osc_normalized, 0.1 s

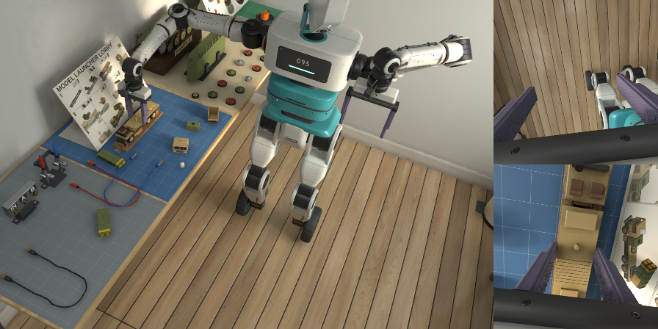R 360 -600 845, 0 0 -100, -1 -100 0, 57. L 339 281 1184, 0 0 -100, 0 -100 0, 128. Base. Camera 1553 310 2191, -64 -22 -74, -41 91 9

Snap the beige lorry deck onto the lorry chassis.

[0.000, 0.000, -0.006, 0.000, 0.000, 0.000, -0.05, 0.000, 0.000, 0.000, 0.000, 0.000, 0.000, -1.00, 0.000, 0.000, 0.000]
